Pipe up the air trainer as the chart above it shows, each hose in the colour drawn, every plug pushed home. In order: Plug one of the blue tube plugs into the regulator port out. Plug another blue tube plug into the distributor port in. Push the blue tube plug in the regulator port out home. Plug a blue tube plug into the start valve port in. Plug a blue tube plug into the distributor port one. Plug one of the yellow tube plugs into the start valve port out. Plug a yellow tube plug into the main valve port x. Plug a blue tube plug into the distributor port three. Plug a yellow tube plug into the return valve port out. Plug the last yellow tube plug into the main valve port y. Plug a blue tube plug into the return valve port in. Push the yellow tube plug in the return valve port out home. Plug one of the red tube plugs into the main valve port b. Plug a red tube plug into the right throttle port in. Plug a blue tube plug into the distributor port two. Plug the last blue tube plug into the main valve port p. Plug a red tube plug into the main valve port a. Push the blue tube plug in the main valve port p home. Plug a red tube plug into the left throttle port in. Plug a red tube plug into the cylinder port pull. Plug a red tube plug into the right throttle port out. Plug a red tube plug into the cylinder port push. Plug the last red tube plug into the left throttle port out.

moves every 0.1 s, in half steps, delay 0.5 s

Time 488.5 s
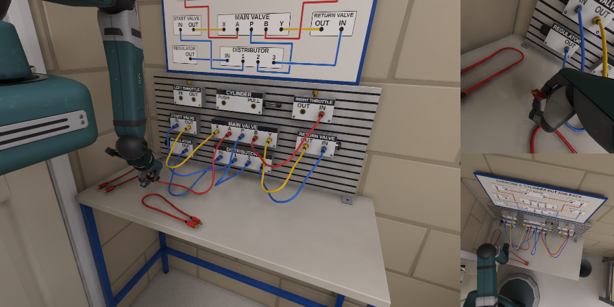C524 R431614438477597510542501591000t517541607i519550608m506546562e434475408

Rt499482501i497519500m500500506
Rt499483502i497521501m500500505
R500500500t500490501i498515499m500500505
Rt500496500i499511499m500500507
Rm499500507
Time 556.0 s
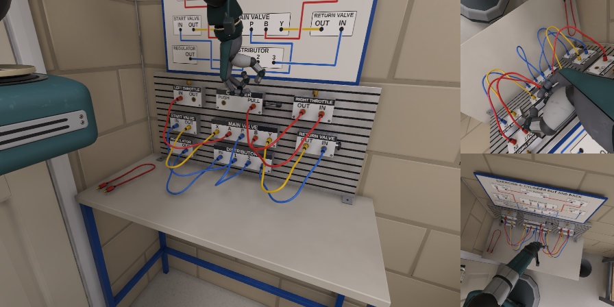C524 R513522410579561506444568548015t517526607i517568608m507544574e450407351

R407562533511510516500
R407564535511510516500
R405564533511508516500
R405562535509508516500
R405564535510508518500
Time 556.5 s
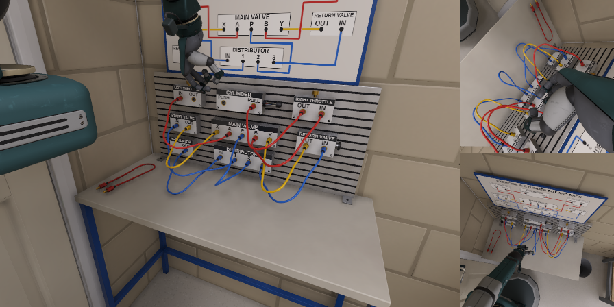C524 R487525408571570500447553566015t517526607i517568608m507544574e438402344

R405564533510510518500
R405564533508510519500
R405562533508508519500
R405564533506508519500
R405564533506510519500
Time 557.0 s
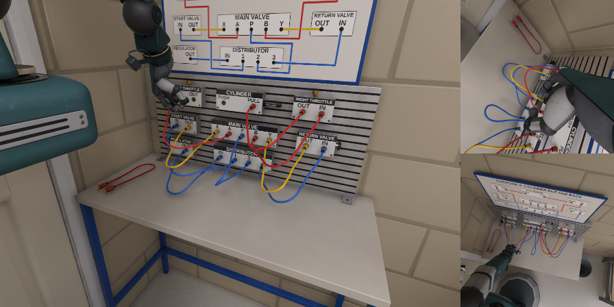C524 R463543417559580502446538575015t517526607i517568608m507544574e437409361

R404564531506510521500
R404564531506512521500
R406564531504512522500
R406564531502512522500
R406564531502512522500
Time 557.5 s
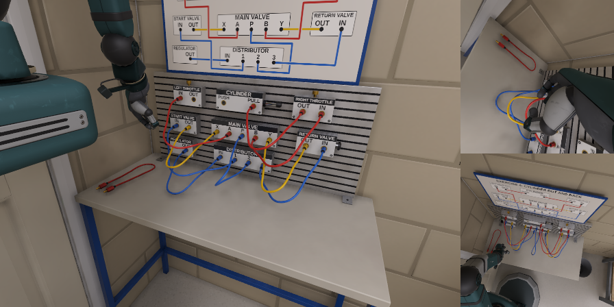C524 R442558425547588501448527581015t517526607i517568608m507544574e433417376

R406564531502512522500
R406566531502514522500
R408566531500514522500
R410566530500514522500
R423568525500512518500
